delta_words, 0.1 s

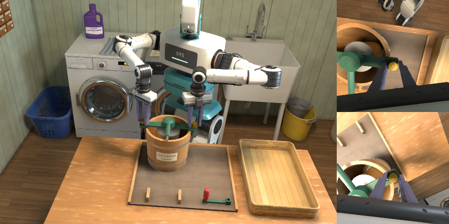R -83 897 1297, 0 100 0, -76 0 65, 36. L 159 897 1284, 0 100 0, 97 0 22, 36. Base. Camera 1139, 2 55 84, 100 -4 0

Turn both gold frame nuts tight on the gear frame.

R right 0 ccw 27 L right 0 ccw 27 B500500500
